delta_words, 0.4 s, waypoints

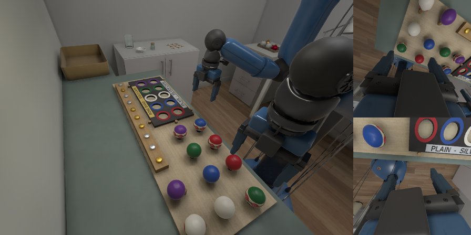R 150 389 616, 0 100 0, -68 0 73, 94. L 199 301 200, 0 100 0, -68 0 73, 94. Base. Camera 511, 4 66 75, 100 -7 0

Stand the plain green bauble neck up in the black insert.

R left 1 down 1 tipaway 0 L left 1 tipaway 0 B495413495
